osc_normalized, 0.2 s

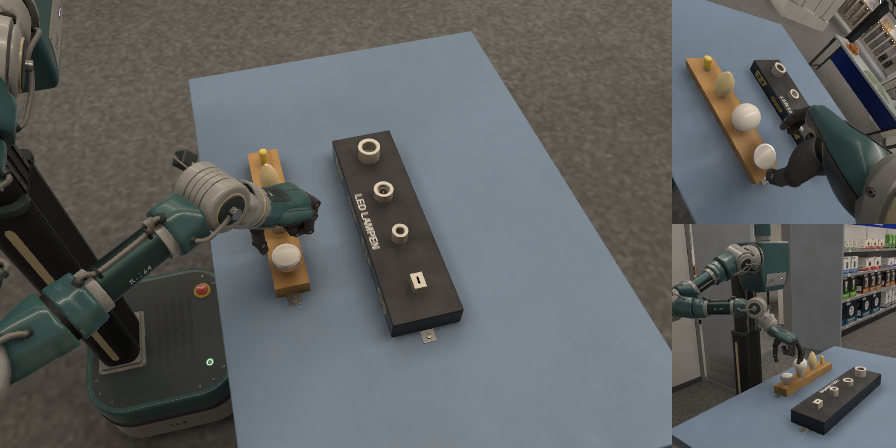R 369 -236 127, 0 0 -100, 87 50 0, 67, tips 15 5 124, 24 87 125, 6 88 125, -10 40 66, -21 39 60. Base. Camera 347 -770 874, 12 58 -81, 97 -23 -2

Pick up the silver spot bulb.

[-0.001, -0.001, -0.178, 0.000, 0.000, 0.000, -0.35, 0.000, 0.019, 0.001, 0.000, -0.011, -0.001, 0.003, 0.002, 0.000, 0.000, 0.000, 0.000, 0.000, 0.000, 0.000, 0.000, 0.000, 0.000]
